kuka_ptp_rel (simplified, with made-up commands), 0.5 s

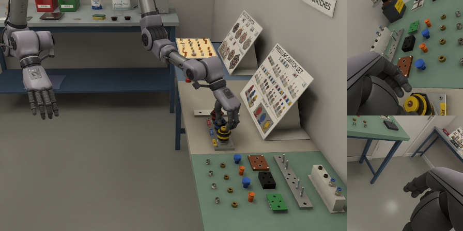R joints -22 12 135 6 -76 9, 350 -300 213, 0 0 -100, 100 0 0, 96, tips 15 -12 123, 26 105 124, 5 106 125, -16 106 122, -40 102 103. L joints 20 -2 67 -7 -51 9, 601 269 91, 0 0 -100, -99 -11 0, 32, tips 15 -23 125, 23 -70 126, 5 -70 126, -12 -42 60, -27 -39 55. Torso joints 694. Base. Camera 1472 -542 781, -73 48 -49, 55 84 1

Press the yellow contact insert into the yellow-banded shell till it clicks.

L: PTP_REL {A1 -0.18, A2 -0.04, A3 0.72, A4 0.00, A5 -0.53, A6 -0.07}
L: GRIP(27.0)
L: SET_thumb({thumb_x 0.0, thumb_y -2.4, thumb_z 0.0})
L: SET_index({index_x 0.3, index_y 3.4, index_z 0.0})
L: SET_middle({middle_x 0.0, middle_y 1.9, middle_z 0.2})
L: SET_ring({ring_x 0.3, ring_y 1.4, ring_z 3.8})
L: SET_little({little_x 0.4, little_y 0.5, little_z 2.3})
